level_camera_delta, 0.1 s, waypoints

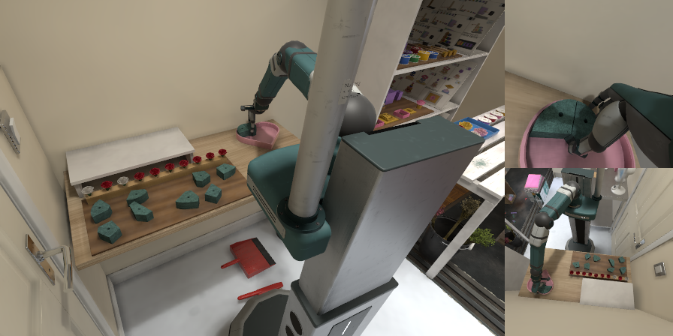R 31 687 1225, -8 100 -1, -13 0 99, 50, tips 15 2 124, 15 91 125, 6 43 74. Base. Camera 734, 3 61 79, 100 -6 0

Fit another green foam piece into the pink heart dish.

R500461500500500500501t500500500i500501500m500500499
